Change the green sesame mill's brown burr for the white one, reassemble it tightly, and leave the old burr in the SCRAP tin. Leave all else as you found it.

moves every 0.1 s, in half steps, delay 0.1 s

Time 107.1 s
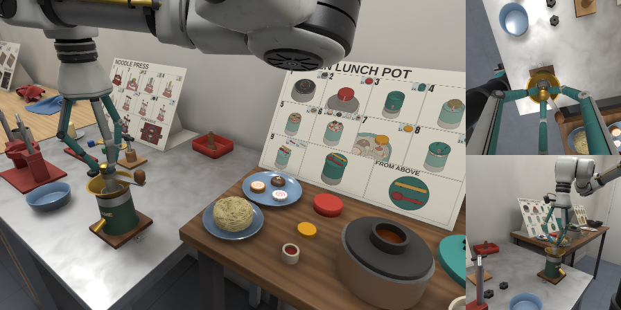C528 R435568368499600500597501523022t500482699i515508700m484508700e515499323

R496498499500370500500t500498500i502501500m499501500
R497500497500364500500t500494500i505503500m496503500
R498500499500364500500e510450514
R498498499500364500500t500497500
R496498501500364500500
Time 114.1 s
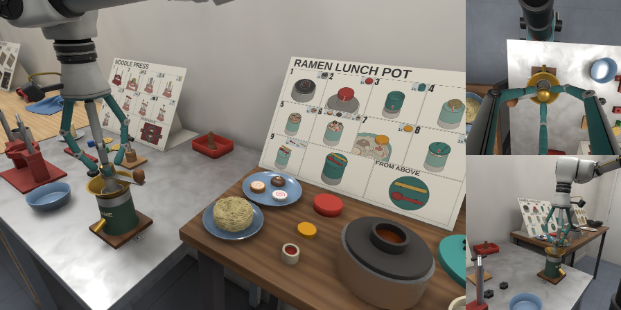C528 R435569368500600500444500583036t500476699i521512699m479512699e517480330

R498500501500370500500
R496498499499370498500e496454516
R496498499499370498500
R496498499499372498500
R498498501500372500500
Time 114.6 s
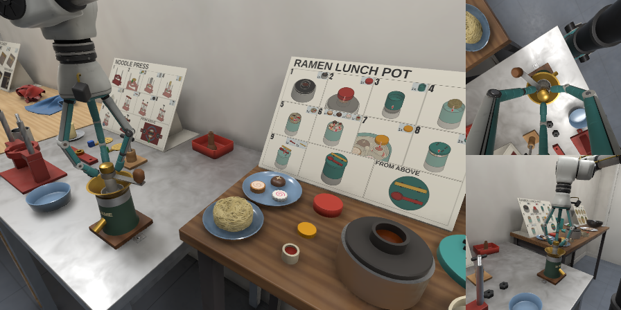C528 R435569368500600500400500500036t500476699i521512699m479512699e516471334

R498498501500372500500
R498498499500370500500e491454513
R498498499500370500500
R498498499500370500500
R498498501500372500500
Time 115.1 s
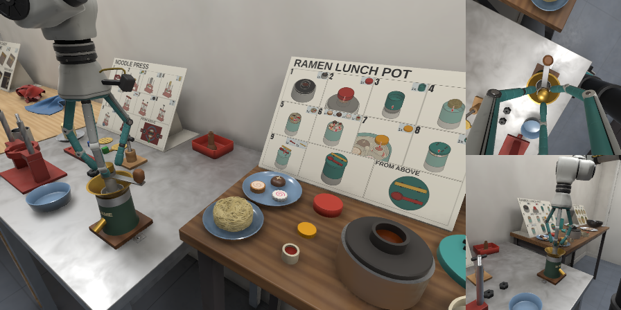C528 R435569368500600500444500417036t500476699i521512699m479512699e514461337

R498498499500372500500
R496498501500372500500t500504500i496498500m504498500
R498498499500370500500e486456510
R498498501500394500500t500504500i496498500m504498500
R498498501500436500500t500503500i496498500m504498500
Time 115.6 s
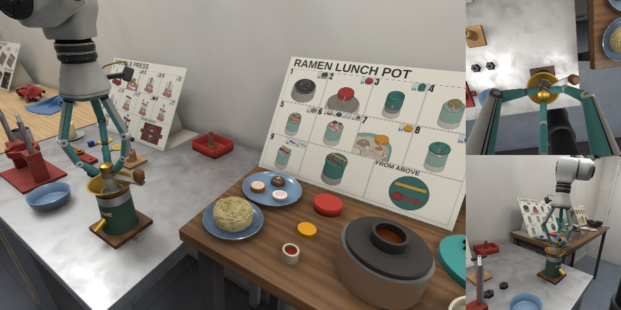C528 R435569368500600500538500407028t500480699i518510699m482510699e511453339

Rt500503500i496498500m503498500
Rt500503500i496498500m499500500
Rt500503501i500499500m499500500
Rt500502500i496497499m505498499
R498500499500522500500t500508497i487492495m514492496
R498500499499562498500t500511495i483490493m516491494
